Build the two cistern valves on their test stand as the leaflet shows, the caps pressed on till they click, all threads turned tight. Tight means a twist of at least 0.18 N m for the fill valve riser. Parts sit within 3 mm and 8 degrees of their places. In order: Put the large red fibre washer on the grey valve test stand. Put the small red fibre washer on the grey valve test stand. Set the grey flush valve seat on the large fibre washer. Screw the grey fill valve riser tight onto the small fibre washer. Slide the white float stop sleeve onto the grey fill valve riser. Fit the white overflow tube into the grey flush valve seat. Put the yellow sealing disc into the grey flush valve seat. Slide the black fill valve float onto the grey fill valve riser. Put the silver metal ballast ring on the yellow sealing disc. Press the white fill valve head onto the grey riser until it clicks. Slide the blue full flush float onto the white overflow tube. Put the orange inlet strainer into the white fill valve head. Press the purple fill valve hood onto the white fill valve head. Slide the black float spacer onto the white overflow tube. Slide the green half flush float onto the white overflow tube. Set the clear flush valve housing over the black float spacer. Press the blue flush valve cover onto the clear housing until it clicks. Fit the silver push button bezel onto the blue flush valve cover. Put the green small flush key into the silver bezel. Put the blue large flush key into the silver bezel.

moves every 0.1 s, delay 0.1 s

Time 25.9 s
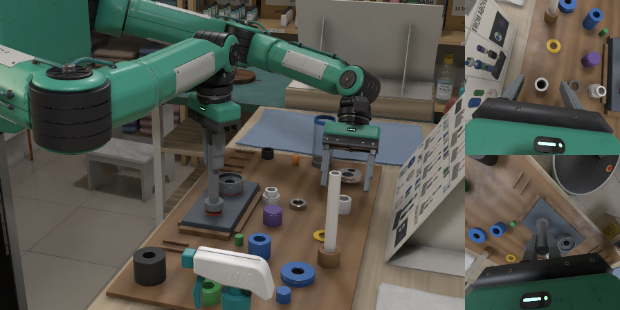C523 R492620527499600499450500587019e447564447 L557638540484582445404499527074e504587640

R500499501500557500500
R500499500500559500500
R500499500500560500500
R500499501500560500500
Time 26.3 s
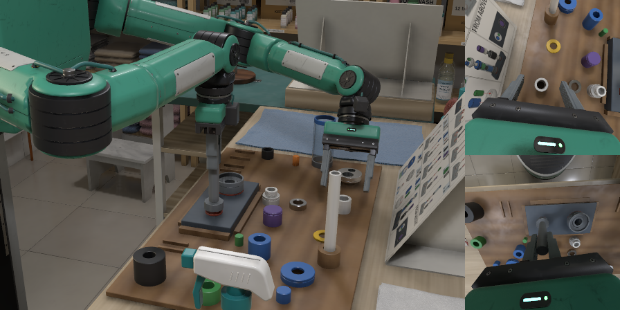C523 R492620527499600500527500596019e447566447 L557638539484582445404499527074e504587640

R500499501500560500500
R500499501500560500500e500502500
R500499501500560500500
R500499501500560500500
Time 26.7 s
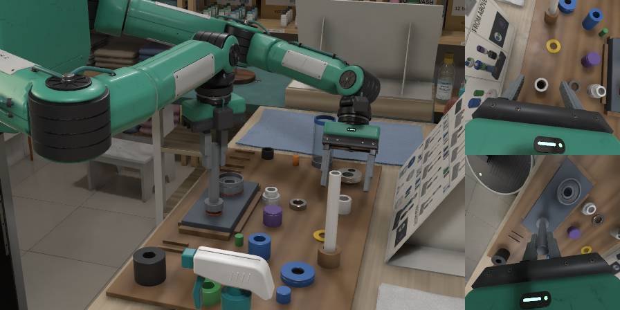C523 R492620527500600500591500541019e447567446 L557638539484582445404499527074e504587640

R500499501500560499500
R500499500500560499500
R500499500500560499500e500501500
R500499500500560499500
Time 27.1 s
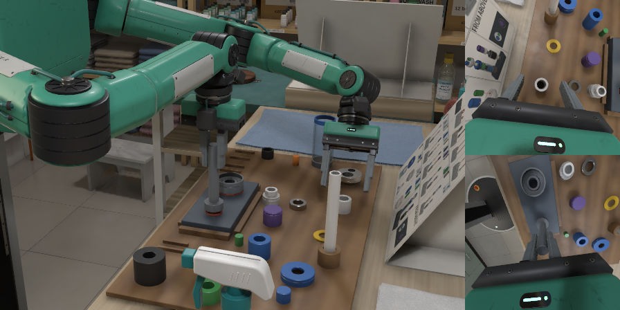C523 R492620527500600500590500457019e446568446 L557638539484582445404499527074e504587640

R500499500500560499500
R500499500500560499500
R500499500500560499500
R500499500500560499500
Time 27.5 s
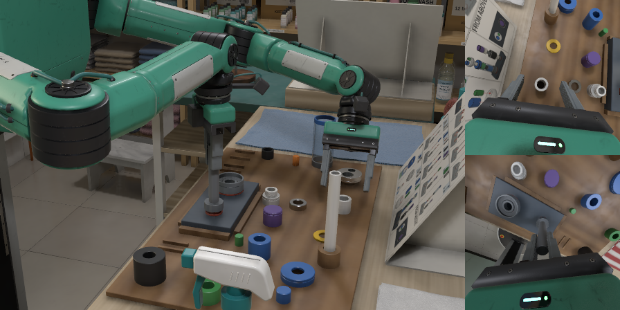C523 R492620527500600500526500403019e446569446 L557638540484582445404499527074e504587640

R500499500500560499500
R500499500500560500500e501501501
R500499500500560500500
R500499500500560500500
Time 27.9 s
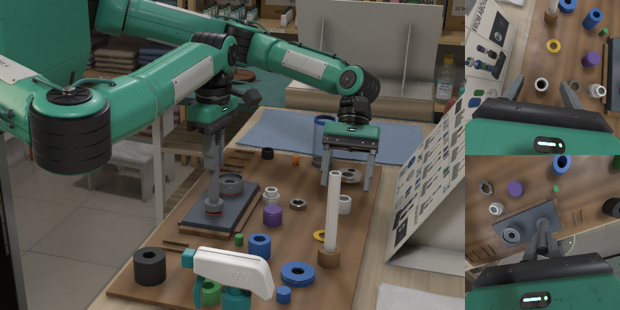C523 R492621527500600499443500418019e446571447 L557638540484582445404499527074e504587640

R500499500500558500500
R500499500500553500500
R500499500500544500500
R500499500500526500500
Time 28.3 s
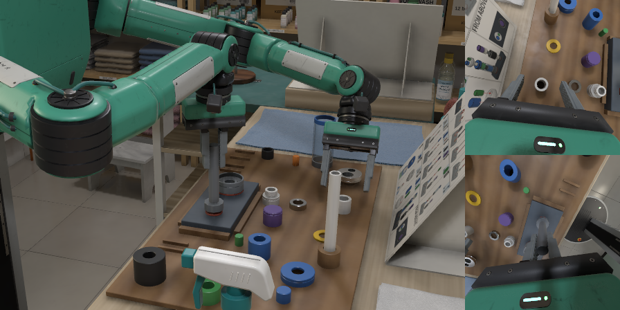C523 R492621527500600499401500486019e446573447 L557638540484582445404499527074e504587640

R500499500500510500500
hold
hold
R500499500500500500512
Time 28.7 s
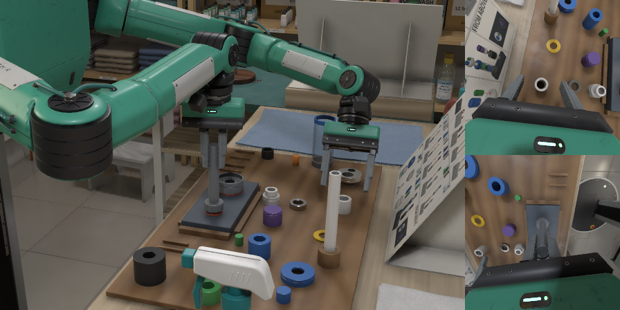C523 R492621527500600499401500510019e446573447 L557638540484582445404500527074e504587640

hold
hold
hold
R498499501500496500500
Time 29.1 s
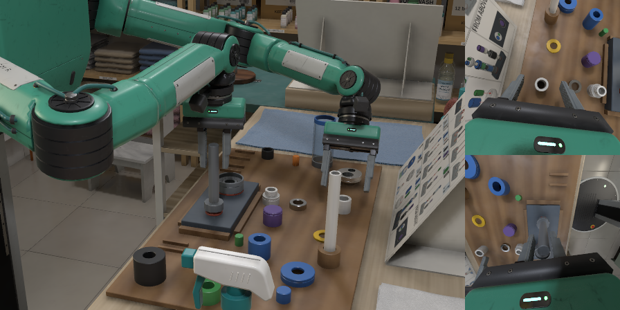C523 R492621527500600499401500510031e446573447 L557638539484582445404499527074e504587640

R498499501500480500500
R498499500500462500500
R499499500500449500500
R499499500500442500500
